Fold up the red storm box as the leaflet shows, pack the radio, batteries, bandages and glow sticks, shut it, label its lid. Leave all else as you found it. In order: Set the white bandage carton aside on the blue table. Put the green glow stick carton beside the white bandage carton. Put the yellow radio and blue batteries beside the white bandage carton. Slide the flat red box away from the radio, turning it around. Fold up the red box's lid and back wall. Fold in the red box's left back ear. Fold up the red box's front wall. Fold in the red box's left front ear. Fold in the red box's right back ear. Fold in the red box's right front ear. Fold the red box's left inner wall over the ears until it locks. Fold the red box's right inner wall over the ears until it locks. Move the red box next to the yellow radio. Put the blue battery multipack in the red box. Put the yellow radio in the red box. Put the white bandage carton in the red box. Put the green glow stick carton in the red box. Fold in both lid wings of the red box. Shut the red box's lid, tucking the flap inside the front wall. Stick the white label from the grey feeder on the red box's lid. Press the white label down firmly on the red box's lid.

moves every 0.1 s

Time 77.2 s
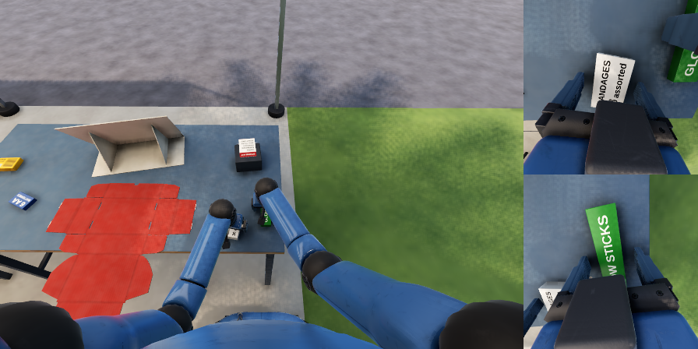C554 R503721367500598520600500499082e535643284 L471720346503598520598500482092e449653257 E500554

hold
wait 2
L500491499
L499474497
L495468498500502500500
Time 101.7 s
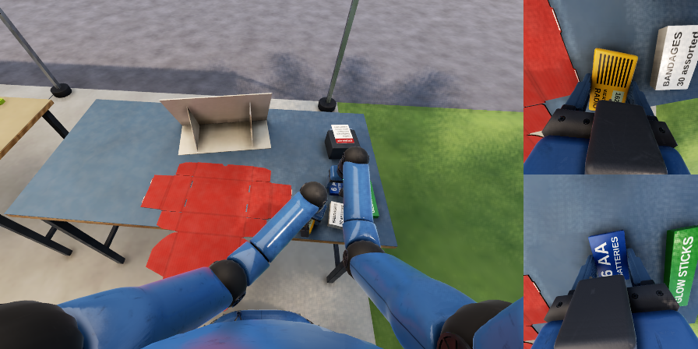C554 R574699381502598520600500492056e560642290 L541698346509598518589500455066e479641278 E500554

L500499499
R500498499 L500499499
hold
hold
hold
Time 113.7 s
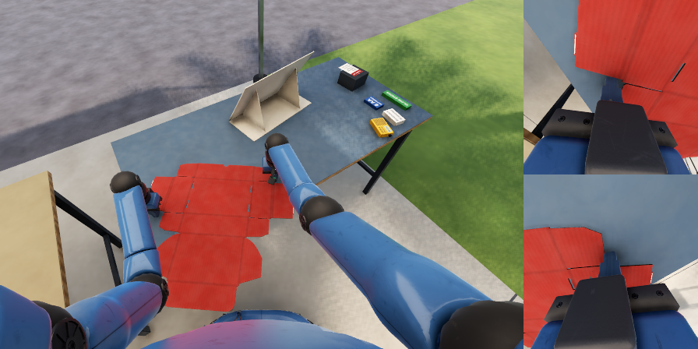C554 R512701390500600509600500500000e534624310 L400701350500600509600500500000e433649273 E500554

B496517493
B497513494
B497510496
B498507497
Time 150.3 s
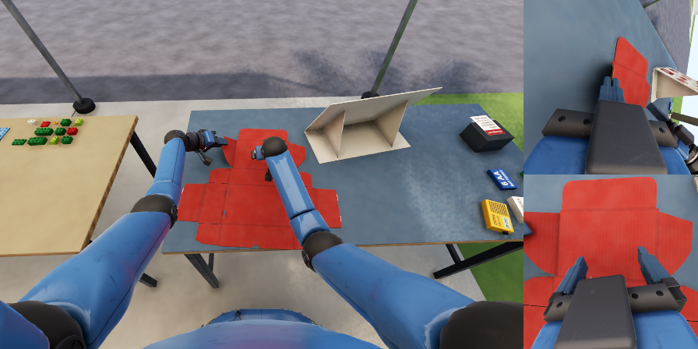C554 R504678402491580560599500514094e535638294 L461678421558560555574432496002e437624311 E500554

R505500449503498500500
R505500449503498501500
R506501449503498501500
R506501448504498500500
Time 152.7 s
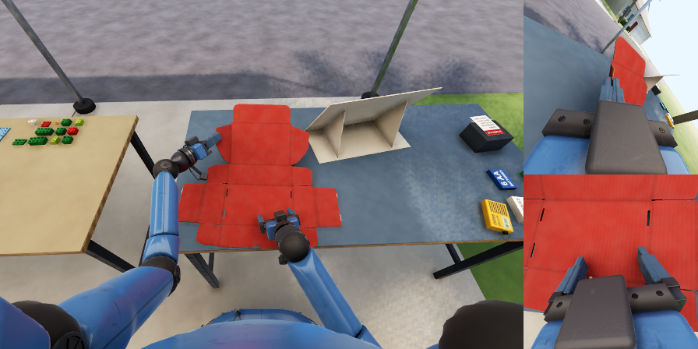C554 R510686342484569570597500522094e561653233 L460653406561509579569445453002e439646282 E500554

L499483477518503497500
L499485476517503498500
L499487475517503498500
L499489474518503498500
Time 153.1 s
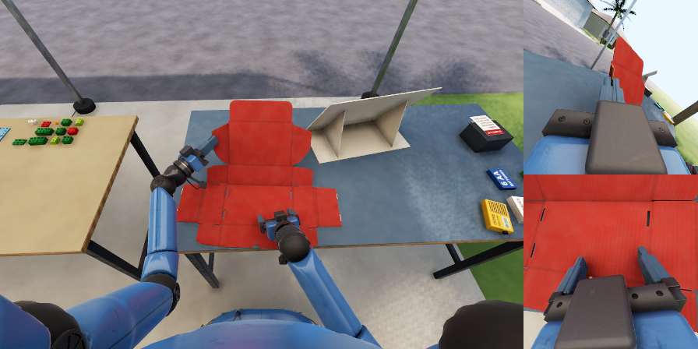C554 R510686342483569570597501522094e561653233 L459646395563485577566458438002e439650273 E500554

L499491474517503498500
L500493478514502499500
L501499496502502500500
L502505516489502501500
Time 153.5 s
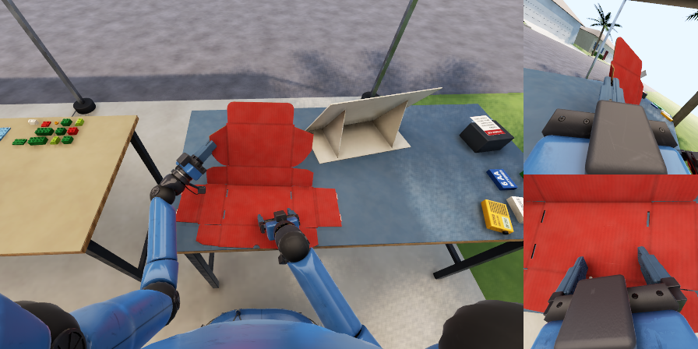C554 R510686342484569570598501522094e561653233 L458645389564475573564465432002e440651269 E500554

L503510526483501501500
L503512527482500501500
L502512526482500501500
L502514525482500501500
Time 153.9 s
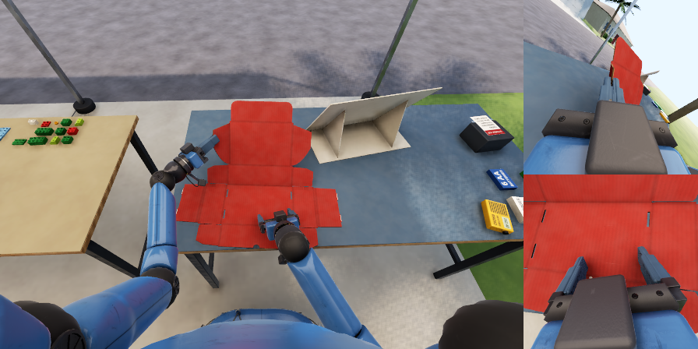C554 R510686342484569571598501522094e561653233 L459649400564495577564449443002e439649276 E500554

L501516524482500501500
L501517522483500501500
L501518520484500502500
L501516516487500501500
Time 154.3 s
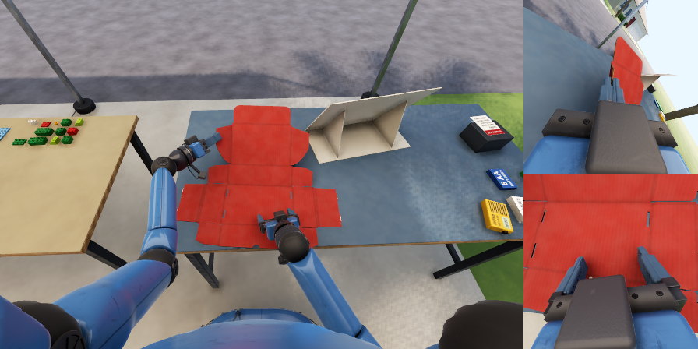C554 R510686342484569571598501522094e561653233 L459657409564515575565437457002e437644286 E500554

L501509509492500501500
hold
L500501501
hold
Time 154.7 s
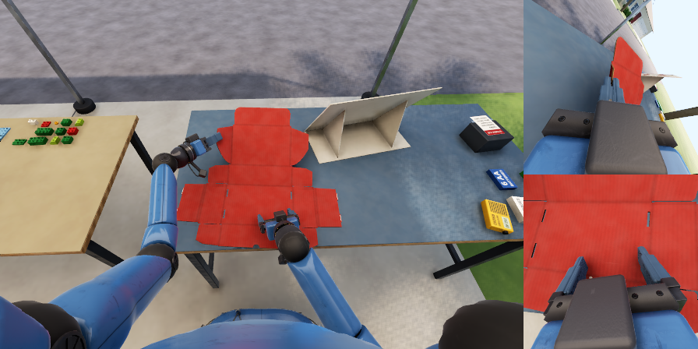C554 R510686342484569570598501522094e561653233 L459658411564519574565436460002e437643289 E500554

hold
R502509500 L500500501
Re499505501 Le500505500
Re499510502 Le500509500
Re499513502 Le500513500
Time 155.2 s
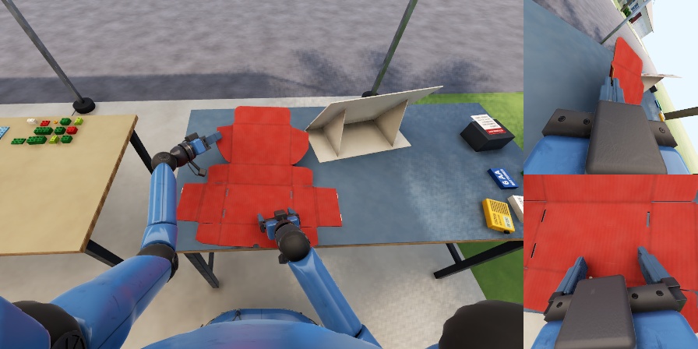C554 R510684342484569570598501522094e561653233 L459656410564519574565436460002e437643288 E500554

Re498515503 Le500515500
Re498518503 Le500517501
Re498519504 Le500518501
Re497520505 Le500519501
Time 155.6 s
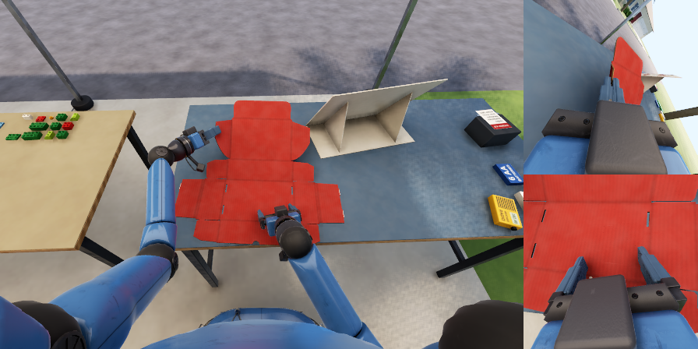C554 R510677342484569571598501522094e560653234 L459649410564519574565436460002e437643288 E500554

Re497521505 Le500519502
Re496521506 Le500519503
Re496521506 Le500518503
Re496519506 Le500517503
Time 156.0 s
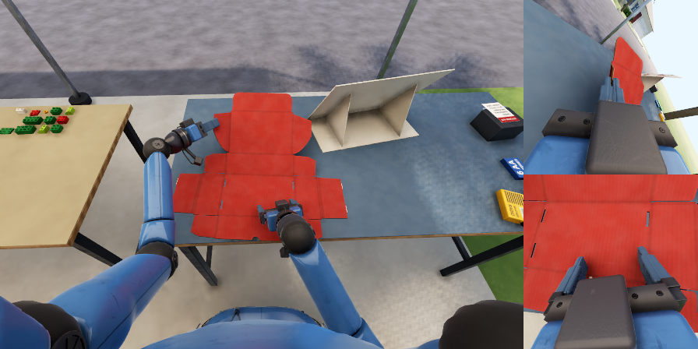C554 R510668342484569571598501522094e559654236 L459640410564519574565436460002e437642289 E500554

Re497517506 Le500514503
Re497514505 Le500512503
Re498511504 L501501501e500509502
R501510500 Le500506502
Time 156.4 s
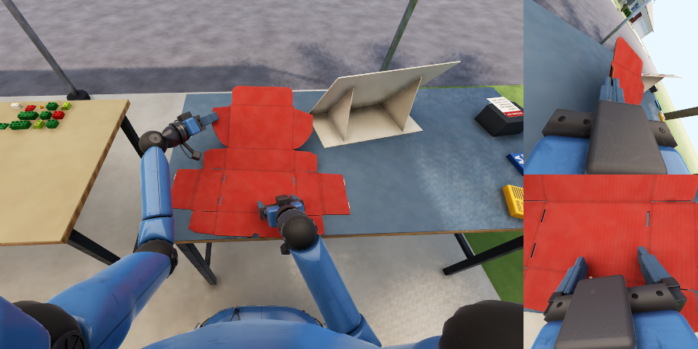C554 R510662342484569570598501522094e558654238 L459634410564519574565436460002e437642290 E500554

hold
hold
hold
hold
L500502501500500500518
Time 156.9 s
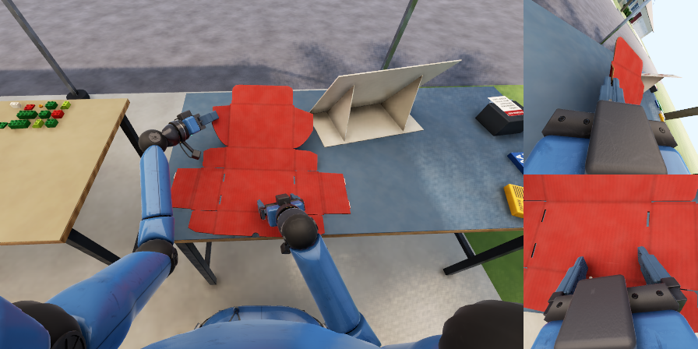C554 R510661342484569571598501522094e557654239 L459633410564519574565436460002e437641291 E500554

hold
hold
hold
L497501501499500500500
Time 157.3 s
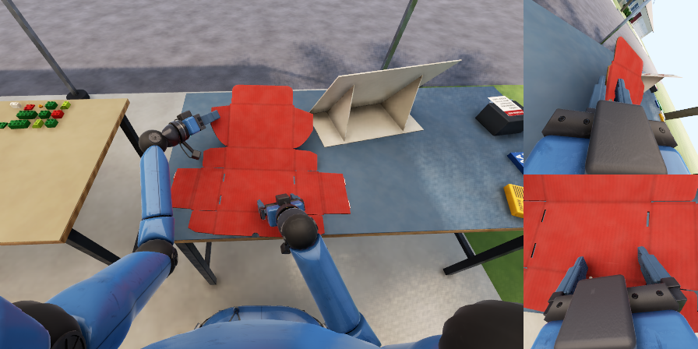C554 R510661342484569571598501522094e557654238 L459634410564519574565436460020e437641291 E500554

L488505500495501499500
L480509499490502498500
L479513499486503497500
L481514500484503497500
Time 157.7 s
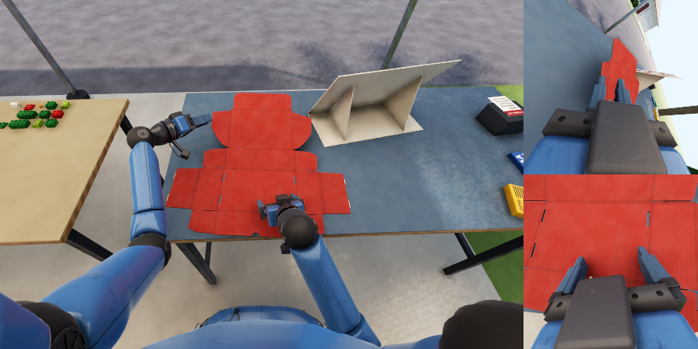C554 R510661342484569571598501522094e557654239 L451638410567528568562428469020e433639294 E500554

L484516501483503498500
L487519503483503498500
L490523507484503498500
L493527511484503498500
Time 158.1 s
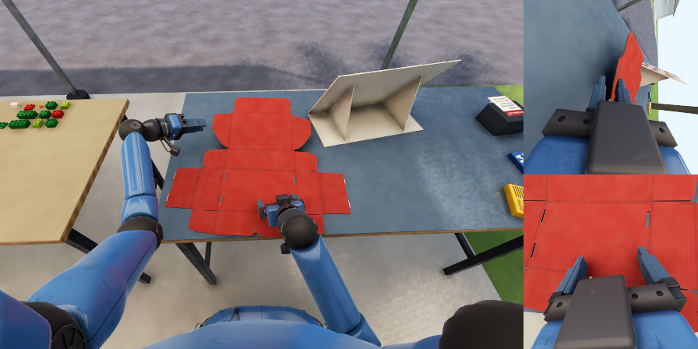C554 R510661342484569571598501522094e557654239 L446646411572541556558420485020e428633301 E500554

L495529513483502497500
L496525511486502498500
L498514506492501499500
hold
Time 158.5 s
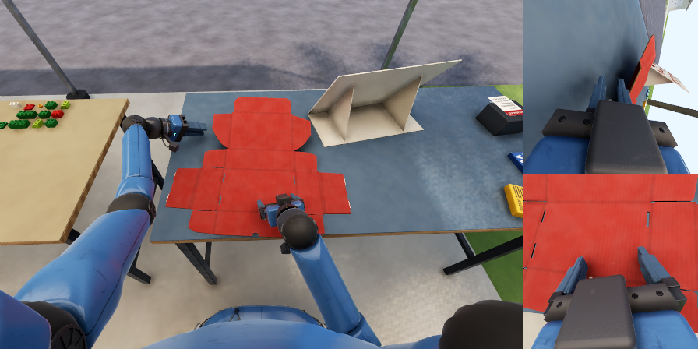C554 R510661342484569571598501522094e557654238 L445654415574548547555416498020e425622311 E500554

hold
hold
hold
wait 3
L501501500
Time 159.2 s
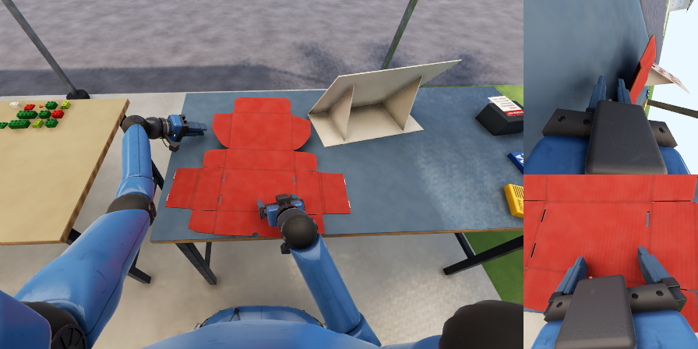C554 R510661342484569571598501522094e557654238 L445654415574548547555417498020e425622311 E500554

hold
Re502493497 L500502501e500492501
R501511500e503486495 Le499485502
Re504483494 Le499481502
